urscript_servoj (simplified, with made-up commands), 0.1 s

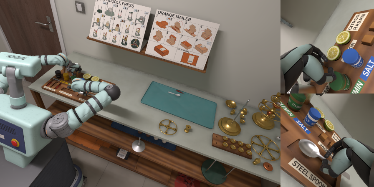R joints 112 60 -94 125 81 -88 125, 524 -98 62, 0 0 -100, 100 0 0, 0, tips 14 28 91, 16 44 92, 5 38 54. L joints 97 49 -65 92 87 -84 74, 643 67 105, -1 0 -100, -95 31 1, 11, tips 15 -23 91, 14 -56 92, 5 -37 62. Torso joints 124. Base. Camera -267 -723 1056, 69 19 -70, 35 -93 9
right: servoj([1.9622, 1.0416, -1.6330, 2.1734, 1.4217, -1.5287, 2.1738])
right: rq_move(254)
right: set_thumb([0.014, 0.028, 0.091])
right: set_index([0.016, 0.044, 0.092])
right: set_middle([0.005, 0.038, 0.054])
left: servoj([1.6963, 0.8575, -1.1366, 1.6085, 1.5244, -1.4584, 1.2835])
left: rq_move(220)
left: set_thumb([0.015, -0.023, 0.091])
left: set_index([0.014, -0.056, 0.092])
left: set_middle([0.005, -0.037, 0.062])
set_torso([0.124])
set_base([0.000, 0.000, 0.0000])

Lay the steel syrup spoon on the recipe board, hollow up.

right: servoj([1.9627, 1.0417, -1.6328, 2.1744, 1.4220, -1.5290, 2.1744])
right: rq_move(255)
right: set_thumb([0.015, 0.033, 0.089])
right: set_index([0.017, 0.040, 0.089])
right: set_middle([0.005, 0.038, 0.055])
left: servoj([1.7507, 0.7696, -1.1777, 1.5158, 1.4948, -1.5328, 1.4518])
left: set_thumb([0.015, -0.022, 0.091])
